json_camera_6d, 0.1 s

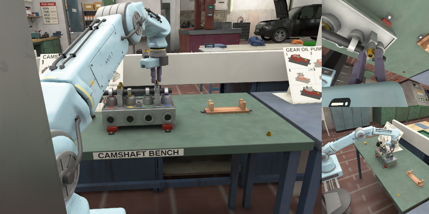R -11 -113 950, 2 94 34, 68 -26 69, 20. Base. Camera 395, -2 -94 -34
{"arm": {"position": [-0.011, -0.113, 0.950], "rotation": [-0.737, -0.216, 0.641, 0.676, -0.257, 0.690], "gripper": 0.020}, "base": [0.000, 0.000, 0.000]}

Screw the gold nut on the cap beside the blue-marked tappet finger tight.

{"arm": {"position": [-0.016, -0.114, 0.952], "rotation": [-0.961, -0.075, 0.267, 0.277, -0.325, 0.904], "gripper": 0.020}, "base": [0.000, 0.000, 0.000]}
